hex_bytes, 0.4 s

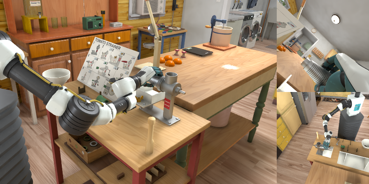R 96 451 1079, 62 57 54, 34 -81 48, 36, tips 16 20 124, 21 71 125, 4 72 125, -13 73 122, -28 72 109. Base. Camera 620, 2 43 90, 100 -4 0

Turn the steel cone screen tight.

7F18157F64847A1810C5F800800800800800800800800800800800800800800800800800800
